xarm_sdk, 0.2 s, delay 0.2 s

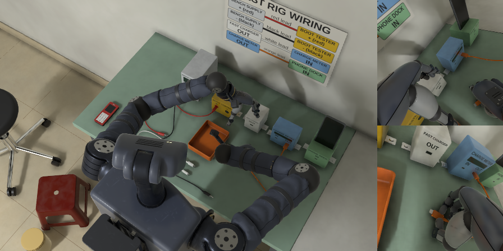R 489 -46 -5, 2 3 -100, 91 -41 0, 1, tips 18 34 105, 19 58 107, 6 44 68, -9 40 60, -21 40 55. L 559 12 158, -22 -17 -96, -85 51 11, 96, tips 15 12 123, 21 -106 124, 4 -106 125, -13 -107 122, -28 -104 102. Base. Camera -230 -374 1569, 39 32 -86, 59 -81 -3
right.set_servo_cartesian([488.7, -46.3, -5.3, 179.8, -1.9, 65.8])
right.set_gripper_position(13)
right.move_thumb(18.0, 34.5, 105.4)
right.move_index(18.8, 58.3, 106.7)
right.move_middle(6.4, 43.6, 67.6)
right.move_ring(-9.4, 40.1, 60.1)
right.move_little(-20.8, 39.6, 54.7)
left.set_servo_cartesian([559.0, 11.6, 157.9, 173.5, -15.0, -119.3])
left.set_gripper_position(850)
left.move_thumb(15.0, 12.0, 123.1)
left.move_index(21.1, -105.7, 124.2)
left.move_middle(4.0, -106.2, 125.3)
left.move_ring(-12.6, -106.9, 121.5)
left.move_little(-28.2, -104.4, 102.2)
base.move(0.0, 0.0, 0.0)

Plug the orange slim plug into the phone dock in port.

right.set_servo_cartesian([486.1, -57.1, 35.4, 179.9, -1.9, 60.4])
right.set_gripper_position(0)
right.move_thumb(19.9, 54.5, 94.4)
right.move_index(22.3, 39.6, 95.5)
right.move_middle(6.4, 44.1, 64.5)
right.move_ring(-10.4, 41.1, 57.7)
right.move_little(-21.1, 40.8, 51.8)
left.set_servo_cartesian([559.2, 11.6, 157.8, 173.5, -15.0, -119.3])
base.move(-0.1, 0.0, 0.0)
